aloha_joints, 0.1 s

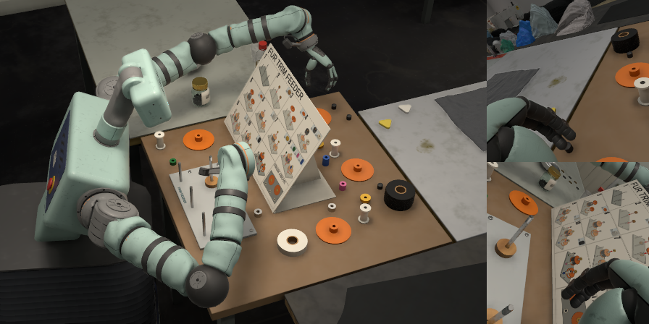R joints 96 76 -33 124 134 -91 33, 482 -120 138, 0 0 -100, 35 94 0, 54, tips 12 6 104, 18 72 106, 4 73 105. L joints 110 62 -57 43 136 -90 13, 761 293 117, -14 -30 -94, -91 42 0, 44, tips 13 -11 104, 18 -68 106, 4 -68 105. Torso joints 42. Base. Camera 331 -1410 1428, 9 73 -68, 99 -12 0
[1.917, 1.090, -0.989, 0.753, 2.365, -1.570, 0.234, 0.55, 0.013, -0.011, 0.104, 0.018, -0.068, 0.106, 0.004, -0.068, 0.105, 1.675, 1.323, -0.578, 2.165, 2.338, -1.596, 0.578, 0.67, 0.012, 0.006, 0.104, 0.018, 0.072, 0.106, 0.004, 0.073, 0.105, 0.042, 0.000, 0.000, 0.000]

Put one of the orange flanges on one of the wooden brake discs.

[1.810, 1.092, -0.967, 0.822, 2.325, -1.462, 0.198, 0.55, 0.013, -0.011, 0.105, 0.018, -0.068, 0.106, 0.004, -0.068, 0.105, 1.675, 1.323, -0.578, 2.165, 2.339, -1.596, 0.578, 0.67, 0.013, 0.006, 0.104, 0.018, 0.072, 0.106, 0.004, 0.073, 0.105, 0.042, 0.000, 0.000, 0.000]
